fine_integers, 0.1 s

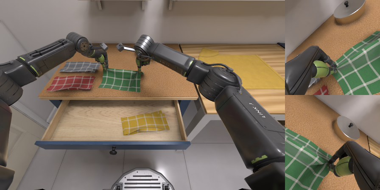R 646 16 876, -2 8 -100, 100 -8 -3, 0, tips 15 38 124, 16 52 126, 7 45 63, -10 43 56, -22 42 51. L 668 214 877, -3 -8 -100, -98 20 1, 0, tips 13 -41 126, 18 -54 126, 6 -45 63, -10 -43 56, -22 -42 51. Base. Head 0 50. Camera 101 1 1306, 64 0 -77, 0 -100 0
64559,1595,87586,-22513,-20816,-593,0,1486,3800,12418,1649,5168,12555,659,4492,6260,-986,4268,5565,-2193,4213,5058,66826,21399,87654,19468,-23715,673,0,1305,-4143,12571,1768,-5411,12647,629,-4482,6300,-1004,-4268,5591,-2179,-4184,5093,0,0,0,-15,8743

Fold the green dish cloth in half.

64952,1524,89034,-22065,-21311,-794,0,1574,4931,12062,1810,3961,12086,659,4419,6310,-998,4267,5580,-2129,4143,5104,66336,21369,89062,19563,-23668,724,0,1583,-5773,12058,1924,-3751,12014,630,-4433,6335,-1053,-4221,5630,-2135,-4171,5124,5,3,0,-40,8743
